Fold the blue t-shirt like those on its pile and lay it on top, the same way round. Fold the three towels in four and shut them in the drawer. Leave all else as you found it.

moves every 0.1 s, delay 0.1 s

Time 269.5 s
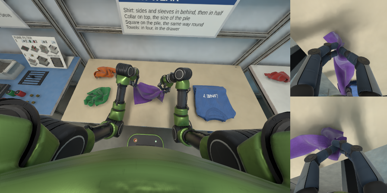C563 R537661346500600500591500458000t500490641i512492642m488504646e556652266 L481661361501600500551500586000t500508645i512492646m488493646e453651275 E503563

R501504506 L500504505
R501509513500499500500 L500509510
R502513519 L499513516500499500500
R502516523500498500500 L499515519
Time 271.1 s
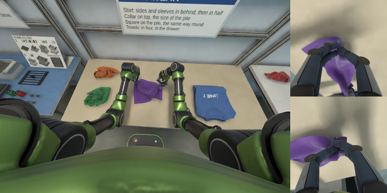C563 R540684377500600499593500464000t500491641i512492642m488504646e556645286 L481684387500600500548500588000t500508645i512492646m488493646e455646289 E503563

R501523526501498500500 L499523524
R501522525 L499523523500499500500
R501521524501498500500 L499521522501498500500
R501520523 L499520520
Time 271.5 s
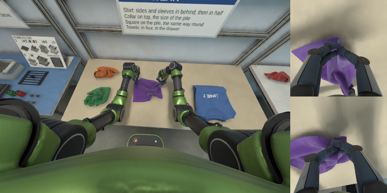C563 R540692386500600499594500466000t500491641i512492642m488504646e557640294 L480692396500600499547501588000t500508645i512492646m488493646e455642295 E503563

R501518521 L499519518
R501517519500499500500 L499517517
R501515516 L499516515
R501513514501499500500 L499514513501499500500
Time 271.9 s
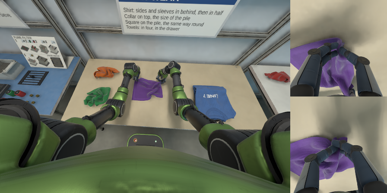C563 R540699394500600500595500468000t500491641i512492642m488504646e557634302 L480699402500600500546500589000t500508645i512492646m488493646e456638301 E503563

R501509509501499500500 L499509509
hold
hold
hold
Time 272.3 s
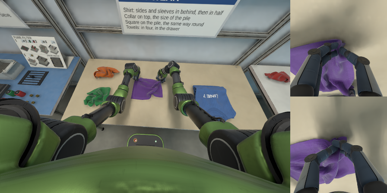C563 R541703397500600500595500469000t500491641i512492642m488504646e557630307 L480703406500600500546500589000t500508645i512492646m488493646e456635305 E503563

hold
Rm500475486 Lt500469479i500526486
Rt500513493i500495495m500486491 Lt500479487i500516492m500515492
Rt500496502i500517503m500506499 Lt500501497i500496498m500495498
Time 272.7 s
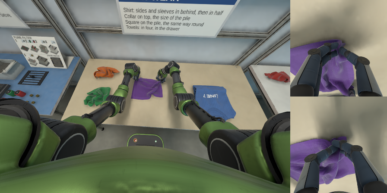C563 R541703398500600500595500469000t500490641i512492642m488504646e557630307 L480703406500600500546500589000t500508645i512492646m488493646e456635305 E503563

Rt500483505i500529504m500521501 Lt500518501i500482501m500482501
Rt500480505m500523501 Lt500521501i500480501m500479501
Rt500483503i500522502m500519501 Lt500519502i500483502m500482502
Rt500493501i500512501m500508500 Lt500508500i500493500m500492500
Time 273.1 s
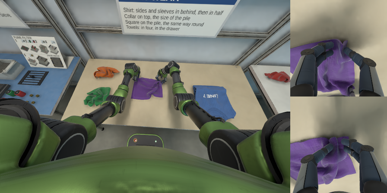C563 R541703398500600500595500469028t500475645i512518646m488523647e557630307 L480703406500600500545500589031t500525645i512476646m488477646e456635305 E503563

Rt500499500 Lt500501500m500498500
Rm500499500
hold
hold
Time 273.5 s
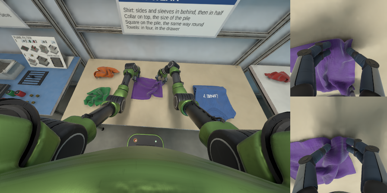C563 R541703398500600500595500469038t500472646i512527647m488527647e557630307 L480703406500600500545500589039t500529645i512473646m488472646e456635305 E503563

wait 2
R500498499
R500497499 L500497499
R500494499 L500495499
R500491499 L500492499
R500487498 L499488498
R500484498 L499484498
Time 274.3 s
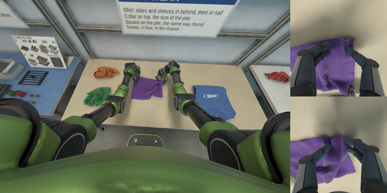C563 R541702398500600500595500469038t500472646i512527647m488527647e557630307 L480702406500600500545500589039t500529645i512473646m488472646e456635305 E503563

R500481498 L499480499
R500480499 L500479499
R500485499 L500484499
hold
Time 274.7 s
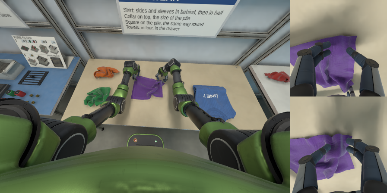C563 R541696398500600500595500469038t500472646i512527647m488527647e557631306 L480697406500600500545499589039t500529645i512473646m488472646e456636305 E503563

hold
hold
hold
R499494496500503500500 L499494494
R499489492500507500500 L498489489500501500500
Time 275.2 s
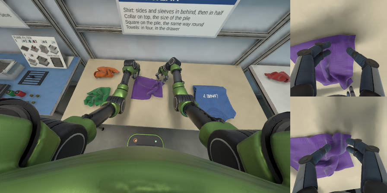C563 R541694398500600500595500469038t500472646i512527647m488527647e557631305 L480695406500600500545500589039t500529645i512473646m488472646e456636304 E503563

R498485487500511500500 L497485484
R498483484500513500500 L497484480500502500500
R498485482500514500500 L497484477500502500500
R498486481500516500500 L496486474499502500500
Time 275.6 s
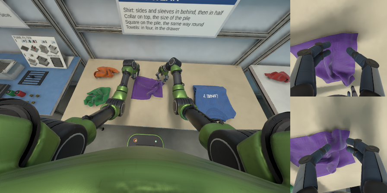C563 R541691395500600500592500461038t500472646i512527647m488527647e557635300 L479691403500600500546500589039t500529645i512473646m488472646e455639300 E503563

R497489479500517500500 L496488471499502500500
R497491477500518500500 L497490469500502500500
R497494475500518500500 L497494466500503500500
R496497473500518500500 L498497463
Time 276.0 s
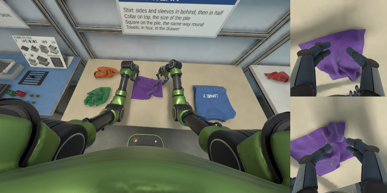C563 R540687388500600500582500443038t500472646i512527647m488527647e556641292 L478687393500600500549500587039t500529645i512473646m488472646e454643293 E503563

R496502472500518500500 L498502461499503500500
R495506471500518500500 L498506460
R494510471500517500500 L498510460500502500500
R494513471500516500500 L498513460500502500500
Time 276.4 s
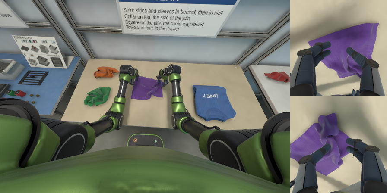C563 R539687380500600500569500427038t500472646i512527647m488527647e555647282 L477687381500600500551500586039t500529645i512473646m488472646e453648283 E503563

R494515472500515500500 L498516461500502500500
R494517473500514500500 L499517462500502500500
R494517475500513500500 L499518465500502500500
R495517478500511500500 L499516469
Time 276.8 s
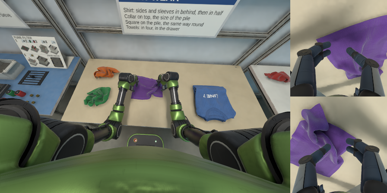C563 R537692371500600500554500416038t500472646i512527647m488527647e554651271 L477692369500600500553499585039t500529645i512473646m488472646e451652270 E503563

R496511485500508500500 L500511478
R498506492 L500506488500501500500
hold
hold
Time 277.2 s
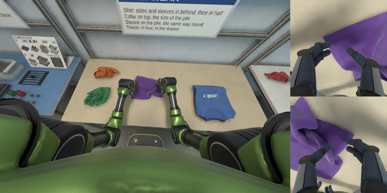C563 R535696366500600500545500411038t500472646i512527647m488527647e554652265 L477696361500600501554499584039t500529645i512473646m488472646e449654262 E503563

hold
hold
R500505498 L500504499
R500510498 L499510499
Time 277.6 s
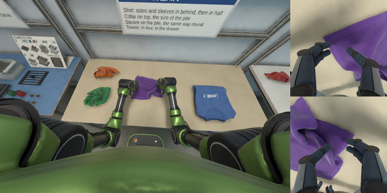C563 R535696365500600500545500411038t500472646i512527647m488527647e554653265 L477696361500600500555500584039t500529645i512473646m488472646e449654262 E503563

R500516498 L499516499
R500519499 L499519500
R500519499 L499519500
R500517499 L499516500
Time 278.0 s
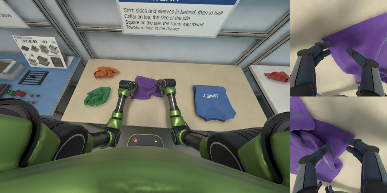C563 R535701365500600500545500411038t500472646i512527647m488527647e554653264 L476701361500600500555500584039t500529645i512473646m488472646e449654262 E503563

L499511499
R500505499
hold
hold
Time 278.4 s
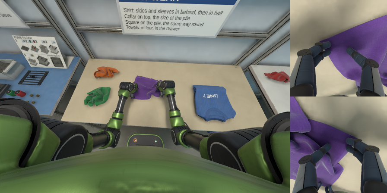C563 R535705365500600500545500411038t500472646i512527647m488527647e554653264 L476705361500600500555500584039t500529645i512473646m488472646e449654261 E503563

hold
R500500499 L500500499
R500501499 L500501499
R500503499 L500502499
R500503499 L500503499
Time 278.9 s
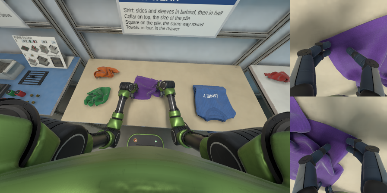C563 R535706365500600500545500411038t500472646i512527647m488527647e554653264 L476706361500600500555500584039t500529645i512473646m488472646e449654261 E503563

R500504499 L500503499
R500504499 L500503499
R500504499 L500503499
Ri500501500 L500503499
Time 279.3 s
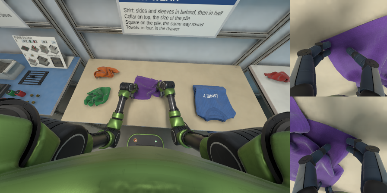C563 R535707365500600500545500411038t500472645i512527647m488527646e554653264 L476707361500600500555499584039t500529645i512473646m488473646e449654261 E503563

Li500500501m500500501
R500502499
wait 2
Rt500504500i500497500m500496500 Lt500496500i500504500m500504500
Rt500505500i500496500 Li500505500m500505500
R500503499t500505500m500495500 Lt500495500i500505500m500505500
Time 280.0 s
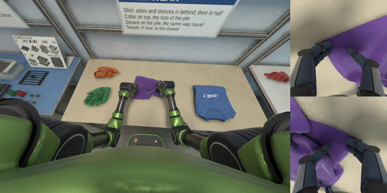C563 R535707366500600500545500411037t500472645i512527646m488527646e554653264 L476707361500600500555500584038t500528645i512473647m488473647e449654262 E503563

Rt500505500i500496500m500496500 L500503500500500500500t500496500i500505500m500505500
Rt500505500i500496500m500496500 Lt500496500i500505500m500505500
Rt500505500m500496500 L500502499t500496500i500505500
Rt500505500i500496500m500496500 L500502499t500496500i500505500m500504500
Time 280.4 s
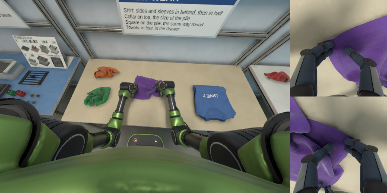C563 R535707366500600500545500411026t500478645i512522646m488522646e554653265 L476707362500600500555500584027t500523645i512479646m488479646e449654262 E503563

Rt500505500m500496500 Lt500496500i500504500m500504500
Rt500505500i500497501m500496501 Lt500496500i500504500m500504500
Rt500504500i500497501m500496501 L500503499t500496500i500504500m500504500
Rt500504500i500496500m500496500 Lt500496500i500504500m500504500
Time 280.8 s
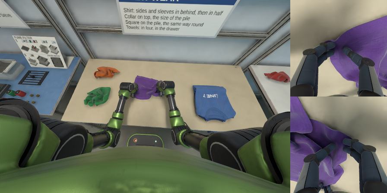C563 R535707366500600500545500411017t500484645i512519646m488517646e554653264 L476707361500600500555500584018t500519645i512484646m488483646e449654262 E503563

Rt500504500i500496500m500495500 Lt500496500i500504500
Rt500504500i500496500m500495500 Lt500496500i500504500m500504500
Rt500504500i500496500m500496500 Lt500496500i500504500
Rt500504500i500496500m500495500 Lt500495500i500504500m500503500
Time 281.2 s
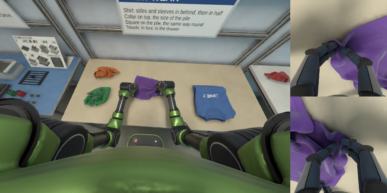C563 R535707366500600500545500411008t500488645i512515646m488513646e554653265 L476707362500600500555500584010t500515645i512488646m488487646e449654262 E503563

Rt500505500i500496500m500495500 Li500504501m500503501
Rt500503500i500496500m500495500 Lt500495500i500504500m500503501
Rt500500499i500495500m500499499 Lt500495500i500505500m500504501
R501503499t500500499i500495500m500499499 Lt500495500i500505500m500505500
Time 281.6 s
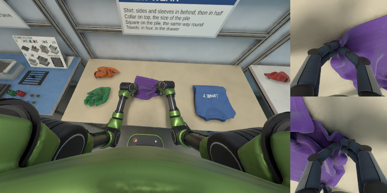C563 R535706366500600500545500411004t500490646i512512647m488511647e554653265 L476707362500600501555499584002t500510646i512492647m488490646e449654262 E503563

Ri500494499 Lt500497500i500505500m500505500
R500502499i500494500 L500503499t500499499i500506499m500506499
R500503499t500501500i500494500 Lt500492497i500506498m500506498
Rt500506497i500495498m500495498 L500503499t500479489i500515492m500516492
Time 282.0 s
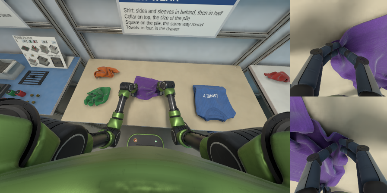C563 R535706366500600500545500411004t500488646i512508647m488511647e554653265 L476706362500600500555500584000t500510646i512495647m488493647e449654262 E503563

R500503499t500520490i500486492m500485493 Lt500468479i500524485m500524486
Rt500531481i500477487m500476488 Lt500466476i500526484m500527484
Rt500534478i500473485m500473486
Ri500474485
hold
hold
R500503499 L500503499
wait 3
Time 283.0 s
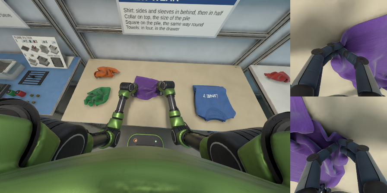C563 R535707366500600500545500411001t500490645i512507646m488509646e554653264 L476707362500600500555500584000t500506645i512500645m488494646e449654262 E503563

hold
hold
Lt500468478
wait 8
R501496498 L500496498
R502490497 L501490498
R503483496 L502483498
R504477495 L502477498
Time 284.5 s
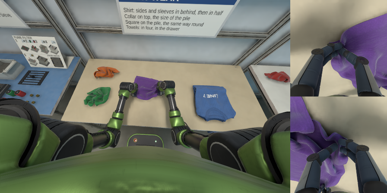C563 R536705365500600500545500411001t500490645i512507646m488508646e554653264 L476705361500600500555500584000t500506645i512500645m488494646e449654261 E503563

R505473494 L502473498
R505472494 L502472498
R505470495 L502470498499500500500
R505469495 L503469498
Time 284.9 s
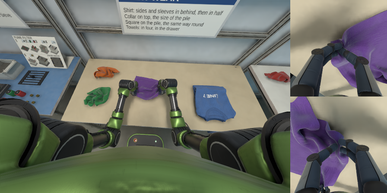C563 R537697364500600500545500411001t500490645i512507646m488508646e554653263 L477697361500600500555500584000t500506645i512500644m488494646e449654262 E503563

R505467494 L503467498
R505465493 L503465498
R505464493 L503464498
R506463493 L504463497
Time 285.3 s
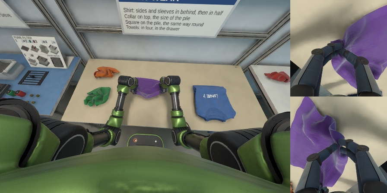C563 R539686362500600500545500411001t500490645i512507646m488508646e555653263 L478686360500600500555500584000t500506645i512500644m488494646e450654264 E503563

R506462493 L504462497
R506461493 L504461497
R506461493 L504460497
R506461492 L504460497
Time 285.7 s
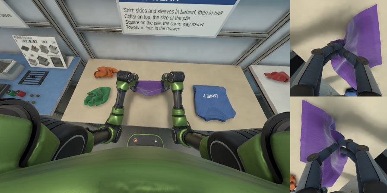C563 R541675360500600500545500411001t500490645i512507646m488508646e555653265 L479675360500600500555500584000t500506645i512500644m488494646e451653268 E503563

R506460492500499500500 L504460497
R505460492 L503461496i500519488
R505461492 L504462496
R505462493 L504463496
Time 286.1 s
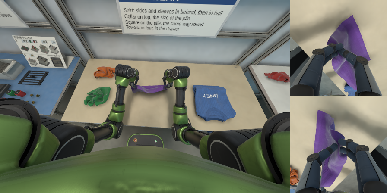C563 R543661357500600500546500411001t500490645i512507646m488508646e555652268 L480661359500600500555500584000t500505644i512503643m488494646e452652273 E503563

R505463493 L504463496
R505465493 L504464496
R505466493 L504466496
R504468493 L503467496
